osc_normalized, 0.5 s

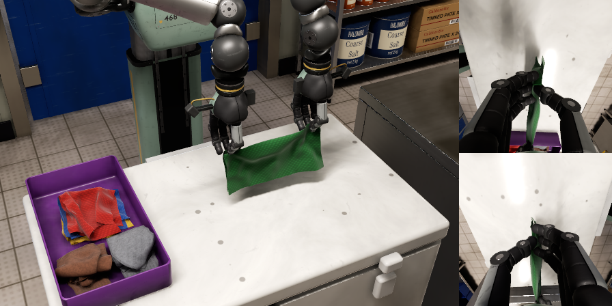R 565 -88 1024, 0 0 -100, -100 0 0, 0, tips 0 -6 143, 23 3 145, 0 12 147, -23 3 145. L 570 122 1026, 0 1 -100, 100 -1 0, 0, tips 0 6 143, 23 -4 145, 0 -11 147, -23 -5 144. Base. Camera 1491 -527 1780, -72 34 -60, 43 90 0

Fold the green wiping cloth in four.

[-0.029, 0.001, -0.185, 0.003, -0.073, -0.001, 1.00, 0.000, 0.000, 0.000, 0.000, 0.000, 0.000, 0.000, 0.000, 0.000, 0.000, -0.007, 0.001, -0.033, -0.001, -0.195, 0.007, -0.056, -0.001, 1.00, 0.000, 0.000, 0.000, 0.000, 0.000, 0.000, 0.000, 0.000, 0.000, 0.000, 0.000, 0.000, 0.000, 0.000, 0.000]
